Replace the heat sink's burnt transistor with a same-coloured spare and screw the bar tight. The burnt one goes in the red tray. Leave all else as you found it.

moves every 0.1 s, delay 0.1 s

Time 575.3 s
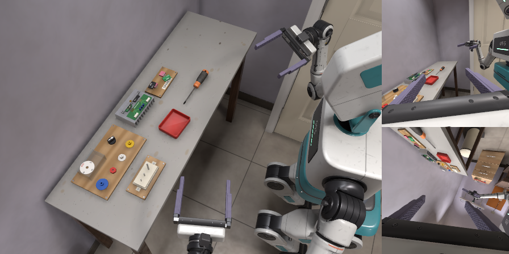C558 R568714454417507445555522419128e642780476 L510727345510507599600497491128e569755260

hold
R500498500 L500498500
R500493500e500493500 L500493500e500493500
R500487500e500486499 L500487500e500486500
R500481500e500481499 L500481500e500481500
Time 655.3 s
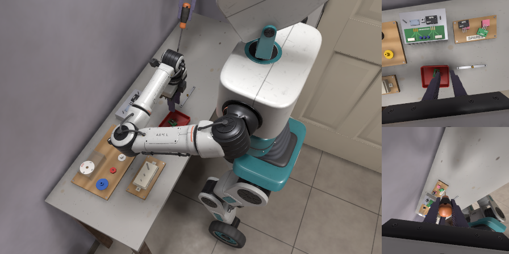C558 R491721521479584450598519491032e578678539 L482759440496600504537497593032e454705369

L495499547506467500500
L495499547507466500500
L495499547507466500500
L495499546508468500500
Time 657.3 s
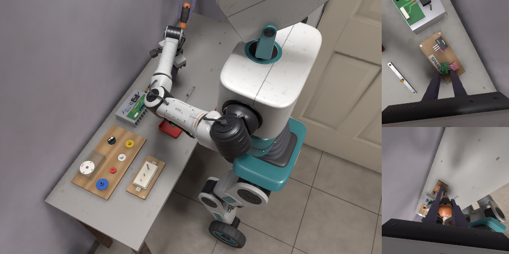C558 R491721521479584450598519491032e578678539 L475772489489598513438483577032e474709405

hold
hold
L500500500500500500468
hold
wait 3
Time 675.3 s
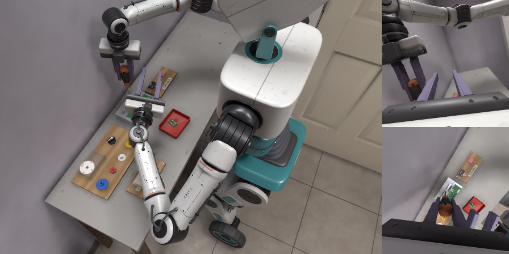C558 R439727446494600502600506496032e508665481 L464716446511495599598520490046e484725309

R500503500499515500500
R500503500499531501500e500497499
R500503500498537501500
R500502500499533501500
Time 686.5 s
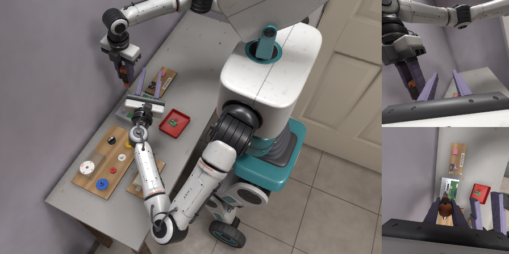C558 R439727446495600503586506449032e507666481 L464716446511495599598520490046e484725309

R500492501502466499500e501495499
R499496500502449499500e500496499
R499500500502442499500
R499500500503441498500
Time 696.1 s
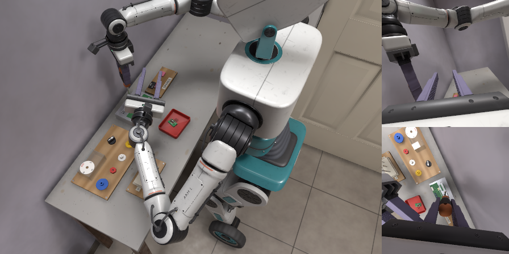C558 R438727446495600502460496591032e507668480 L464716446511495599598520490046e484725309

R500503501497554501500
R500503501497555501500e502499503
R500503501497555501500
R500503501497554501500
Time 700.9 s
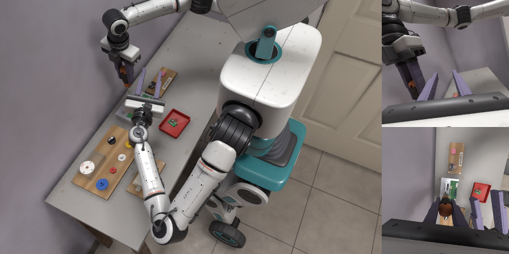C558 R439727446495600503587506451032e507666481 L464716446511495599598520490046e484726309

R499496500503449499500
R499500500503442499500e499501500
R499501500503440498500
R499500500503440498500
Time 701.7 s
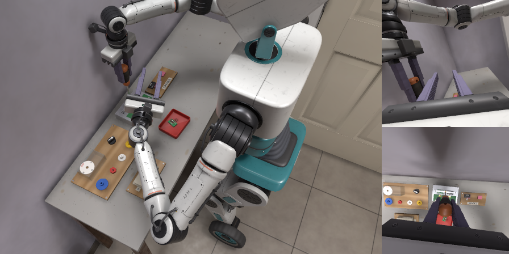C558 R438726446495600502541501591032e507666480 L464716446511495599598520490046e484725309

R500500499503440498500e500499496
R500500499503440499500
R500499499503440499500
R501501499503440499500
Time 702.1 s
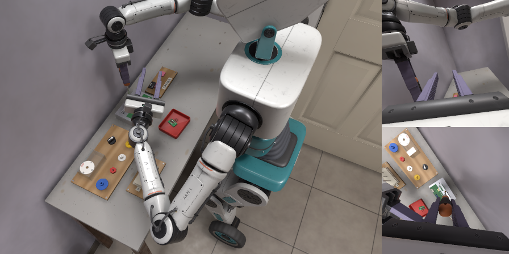C558 R438726446496600502455497589032e507667479 L464716446511495599598520490046e484726309

R501503499503445499500e499500500
R500506500
R500507500500496500500
R500505500499505500500
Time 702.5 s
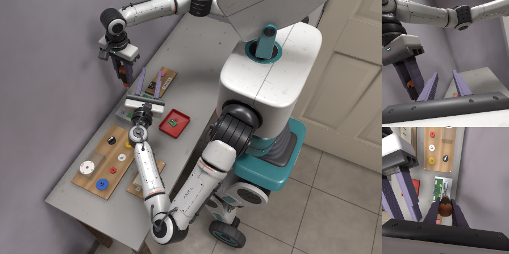C558 R438727445496600502413495549032e507668479 L464716446511495599598520490046e484725309

R500503500
hold
hold
R500503500499522500500
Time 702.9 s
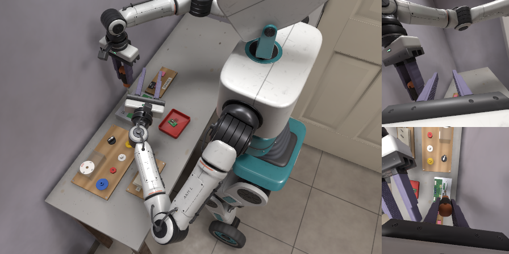C558 R438728445496600502415495552032e507668480 L464716446511495599598520490046e484725309

R500503500498544501500
R500503501497553501500e499501501
R500503501497554501500
R500503501497555501500
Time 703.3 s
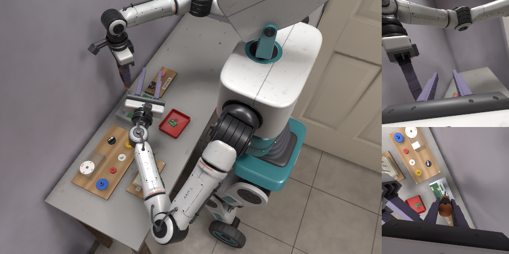C558 R438728446495600502469497595032e507668480 L464716446511495599598520490046e484725309

R500503501497555501500e501499502
R500503501497554501500
R500503501497554501500
R500503501497555501500e502498503
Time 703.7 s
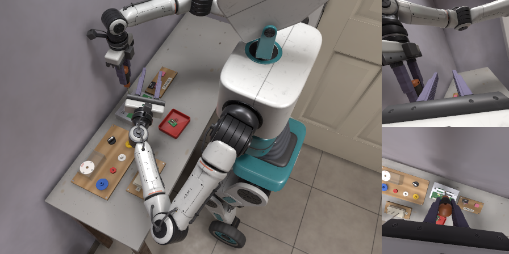C558 R438728446495600502547501588032e507668481 L464716446511495599598520490046e484726309

R501503501497555501500
R501503500497554501500
R501503500497554501500
R500503500497554501500
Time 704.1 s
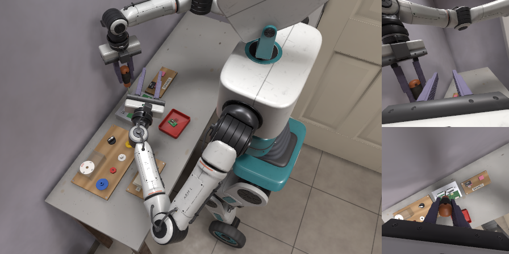C558 R438728446494600502593504537032e507667481 L464716446511495599598520490046e484726309

R500503500497554501500e500499500
R500503500497555501500
R501502500498550501500
R500498500499524501500
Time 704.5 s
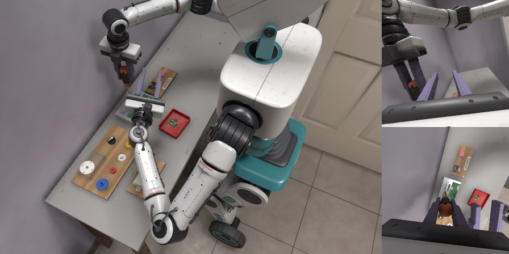C558 R439728446495600502591506460032e507667481 L464716446511495599598520490046e484725309

R500493500501493500500
R499493500502466499500e501495498
R499497500502449499500e500497500
R499499501503442499500
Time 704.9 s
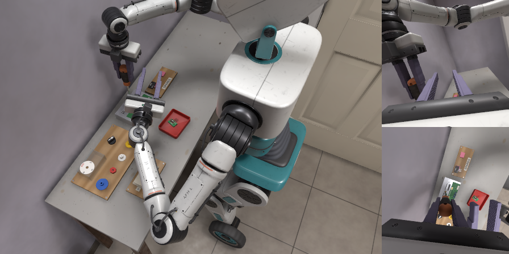C558 R438726446494600502599506491032e507666481 L464716446511495599598520490046e484725309

R500500500503440498500
R500500500503440498500
R499500499503440498500e500500497
R499499500503440499500
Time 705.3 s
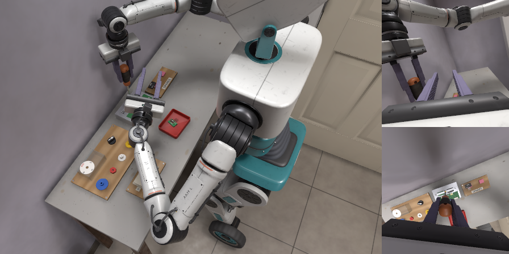C558 R438726446495600502569502572032e507667481 L464716446511495599598520490046e484725309

R499499499503440499500
R500500500503441499500e499500499
R500500500503441498500
R500500500503440498500
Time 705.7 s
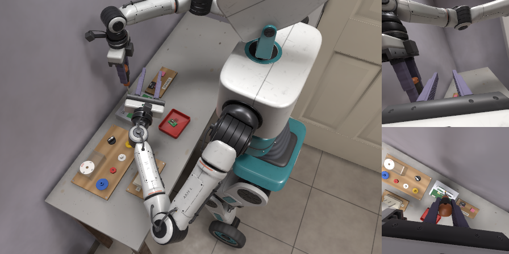C558 R438726446496600502487498599032e507667480 L464716446511495599598520490046e484725309

R500500499503440499500e500500499
R500501499503440499500
R500502499503445499500
R500506499
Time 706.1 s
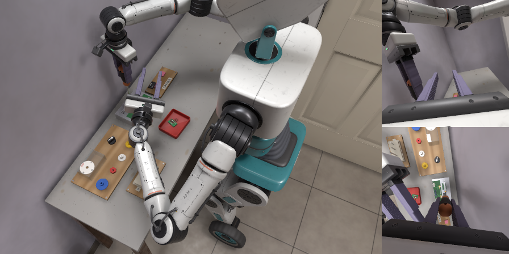C558 R438726445496600502421496561032e507667479 L464716446511495599598520490046e484726309

R500508500500500500500
R500505500498527501500e499501502
R500503500497544501500e501498503
R500503501497552501500
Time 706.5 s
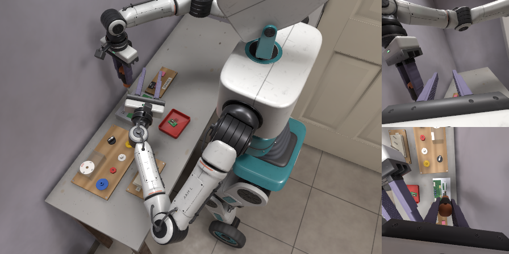C558 R438728445495600502428495569032e507669480 L464716446511495599598520490046e484725309

R500503501497554501500
R500503501497555501500
R500503501497555501500e501499502
R500503501497554501500
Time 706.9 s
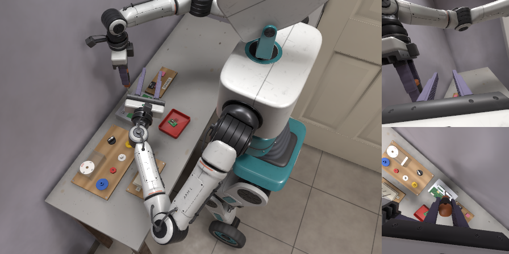C558 R438728446495600502509499600032e507668480 L464716446511495599598520490046e484726309

R500503500497554501500
R500503500497554501500
R500503500497554501500e501499502
R501503501497554502500
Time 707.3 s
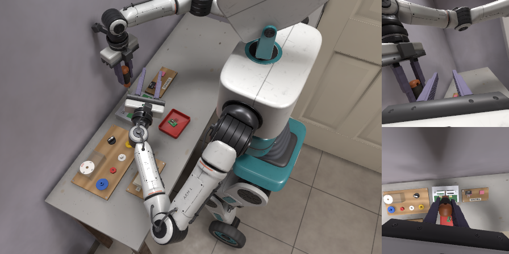C558 R438728446495600502571502571032e507668481 L464716446511495599598520490046e484726309

R501503500497555502500
R500503500497555501500
R500503500497554501500e500499500
R500503500497554501500
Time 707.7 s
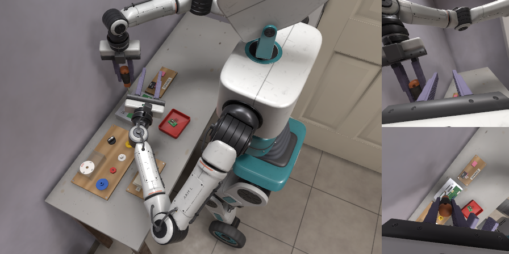C558 R438728446495600502600505498032e507668481 L464716446511495599598520490046e484725309

R500502500497549501500
R500498500499524501500
R500493500501493500500
R500493500502466499500e502493499
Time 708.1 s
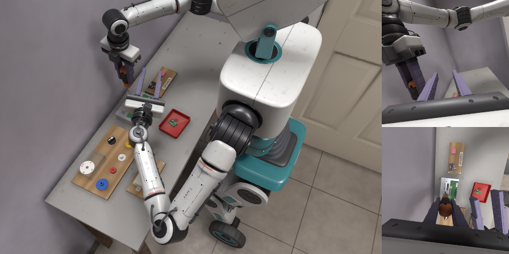C558 R439727446494600503587506451032e507667481 L464716446511495599598520490046e484725309

R499497500502449499500
R499499501502442499500
R499499501503441498500
R500500500503440498500
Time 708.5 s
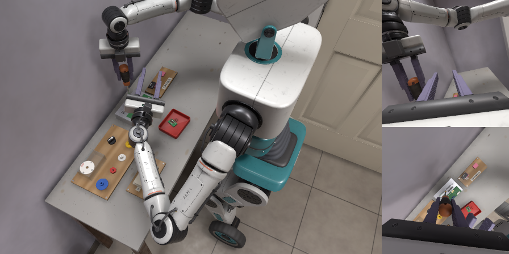C558 R438726446494600502597505524032e507666481 L464716446511495599598520490046e484726309

R500500499503440499500e499498499
R499500500503440499500
R499499499503440499500
R500500498503440498500
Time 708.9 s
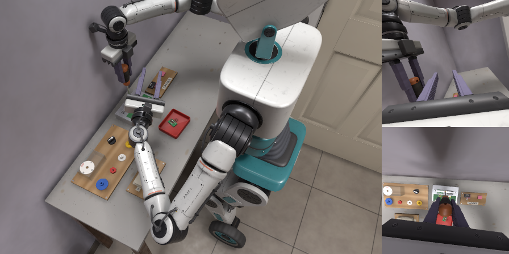C558 R438726446495600501541501591032e507667481 L464716446511495599598520490046e484725309

R500500500503440499500
R500500500503440499500e500499499
R500500499503441499500
R500501499503441499500
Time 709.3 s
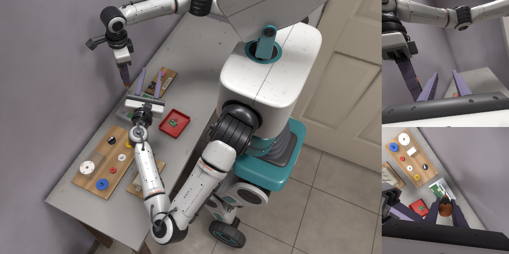C558 R438726446496600501455497589032e507668480 L464716446511495599598520490046e484725309

R500503499503445499500e499500498
R500505500502470499500
R500507500500496500500
R500505500499505500500
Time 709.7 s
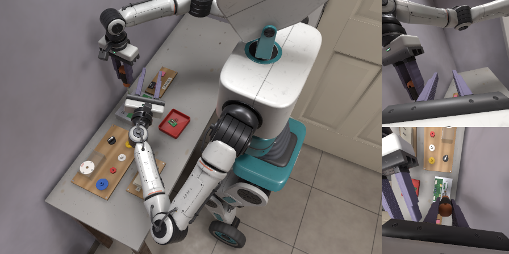C558 R438728445496600502414495550032e507668479 L464716446511495599598520490046e484726309

hold
hold
hold
R500505500499522500500
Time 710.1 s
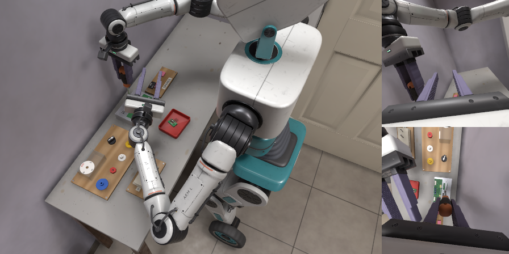C558 R438728445496600502415495552032e507668479 L464716446511495599598520490046e484725309

R500507500498544501500
R500507500497553501500
R500507501497554501500e500502503
R500507501497555501500e501499503
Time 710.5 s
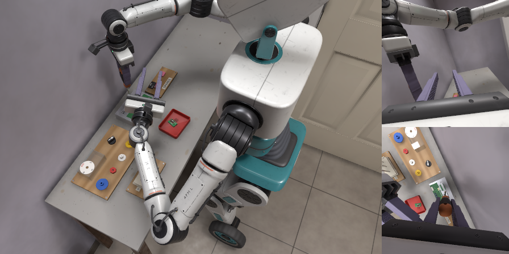C558 R438728446495600502469496595032e507669480 L464716446511495599598520490046e484725309

R500507501496555501500
R500507501496554501500
R500507501497554501500
R500507500497554501500e500502502
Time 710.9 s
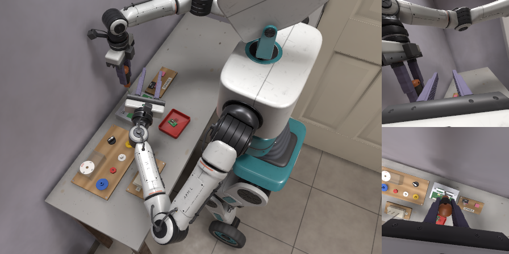C558 R438728446494600502538500593032e507668481 L464716446511495599598520490046e484726309

R500507500497554501500e500502502
R500507501497554501500e501500502
R500507501497555501500
R500507500497555501500
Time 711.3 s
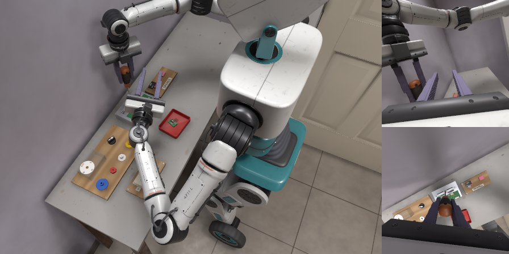C558 R438728446494600502593505537032e507668481 L464716446511495599598520490046e484725309

R500507500497554501500
R500507500497554501500
R500506500497549501500e501499502
R500500500499524501500e501495501
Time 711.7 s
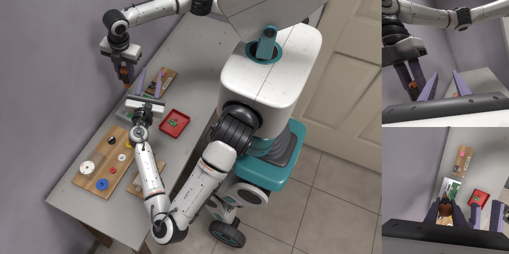C558 R439728446494600503592506460032e507668481 L464716446511495599598520490046e484726309

R500494501500494500500
R499492501501466499500
R499495500502449499500
R500499500503442499500
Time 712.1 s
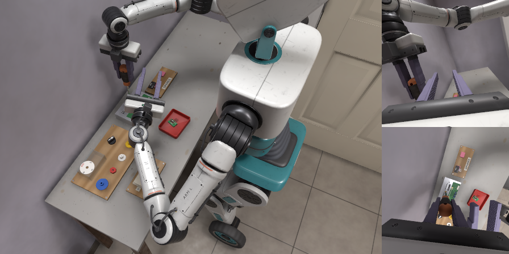C558 R438726446494600502599506491032e507667482 L464716446511495599598520490046e484726309

R499500500503440498500e500500498
R499500500503440498500
R499500499503440499500
R500500500503440499500e500499499
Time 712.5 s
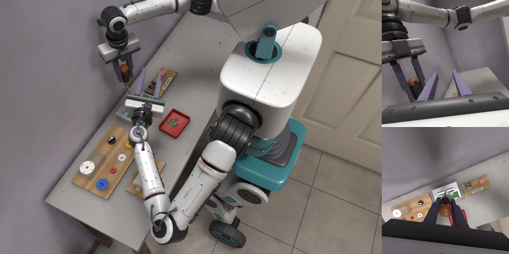C558 R438726446495600501569503572032e507668481 L464716446511495599598520490046e484725309

R500500500503441499500
R499499499503441499500
R499500499503440499500
R500500500503440499500e499499498
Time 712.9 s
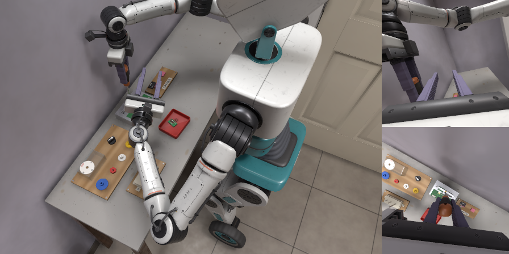C558 R438726446495600501498499600032e507668480 L464716446511495599598520490046e484726309

R501500499503440499500
R500501499503440499500
R500503499503445499500
R500508500502470499500
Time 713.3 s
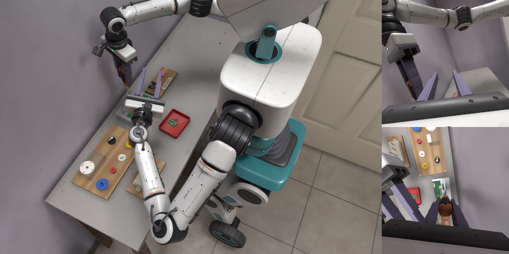C558 R438726445496600502421496562032e507668479 L464716446511495599598520490046e484725309

R500511500500499500500e500501501
R500508500499525501500
R500507500498541500500
R500507501497547500500
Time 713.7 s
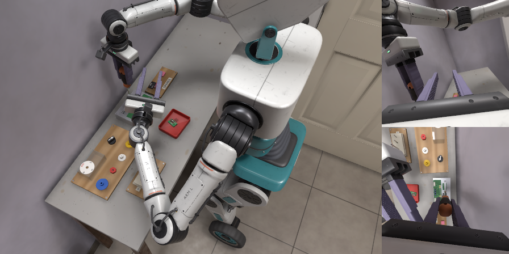C558 R438728445495600503426495567032e507668480 L465716446511495599598520490046e484726309

R500507501497549501500
R500507501497549501500
R500507501497546500500e500503502
R500507501498530500500e501501503
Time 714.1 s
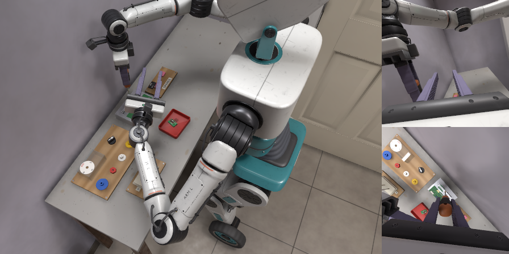C558 R438728446495600502487497599032e507669480 L464716446511495599598520490046e484726309

Re500502502
hold
hold
R500508500498523500500
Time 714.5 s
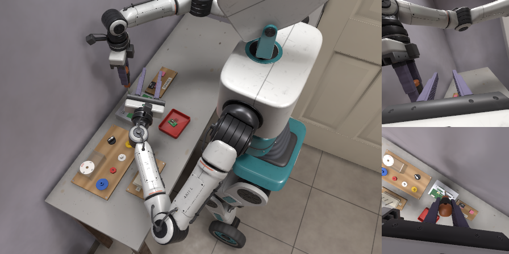C558 R438728446495600502504498600032e507669480 L464716446511495599598520490046e484725309

R500508501497545501500
R500508501497553501500e501502503
R500508501497550501500e501501503
R499508501498532500500e501502501
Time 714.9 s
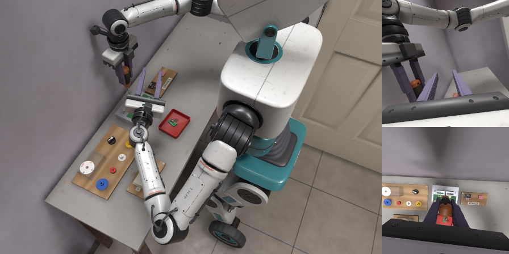C558 R438728446494600502559501580032e507669481 L465716446511495599598520490046e484725309

R499508501498513500500
hold
hold
R500509500499526500500
